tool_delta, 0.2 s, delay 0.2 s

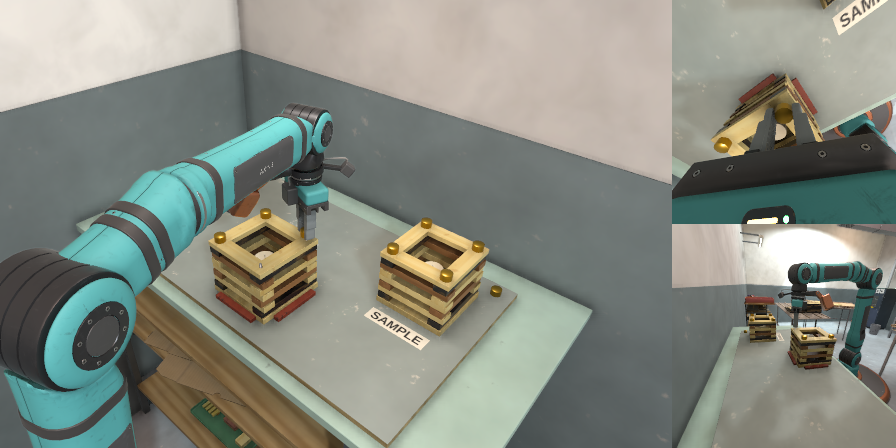R -47 616 876, 0 100 0, 46 0 -89, 24. Base. Camera 789, 1 57 82, 100 -2 0

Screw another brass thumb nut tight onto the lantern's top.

R500500509500500500477
